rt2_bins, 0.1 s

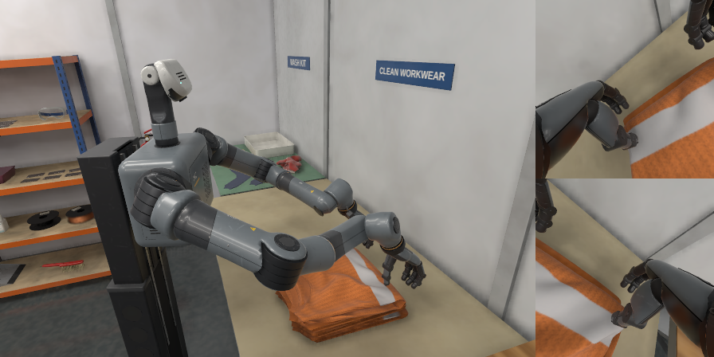R 684 -64 123, -14 -5 -99, 94 29 -15, 50, tips 17 13 124, 27 80 125, 6 80 124, -16 81 121. L 615 129 122, -15 -4 -99, -95 -28 16, 50, tips 17 -13 123, 27 -80 125, 6 -80 124, -16 -80 121. Base. Camera 358 -856 791, -4 92 -38, 100 2 -6

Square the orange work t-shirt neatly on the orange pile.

0 128 128 126 128 128 128 121 128 128 128 128 128 128 128 128 128 128 128 128 128 128 126 128 128 128 122 128 128 128 128 128 128 128 128 128 128 128 128 128 128 128
